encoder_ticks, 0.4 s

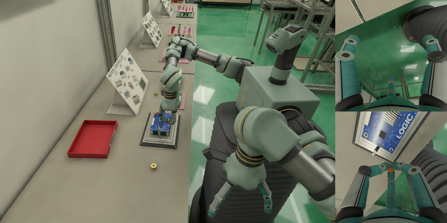R joints 104 32 -101 116 -111 98 64, 426 -114 141, 0 0 -100, -98 19 0, 8, tips 0 -12 146, 9 5 146, -11 7 146. L joints 149 77 -113 122 -119 147 -101, 299 396 311, 0 0 -100, 0 -100 0, 142, tips 0 82 147, 71 -41 147, -71 -41 147. Torso joints 357. Base. Camera 504 694 823, -7 -79 -61, -100 7 1
3233,2410,896,3372,787,3159,2776,8,0,-12,146,9,5,146,-11,7,146,3738,2922,766,3431,690,3720,897,142,0,82,147,71,-41,147,-71,-41,147,357,0,0,2048

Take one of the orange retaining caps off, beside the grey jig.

3131,2262,889,3356,704,3118,2940,7,0,6,135,-13,-7,130,11,-9,130,3738,2921,767,3432,691,3719,899,142,0,82,147,71,-41,147,-71,-41,147,357,0,0,2048
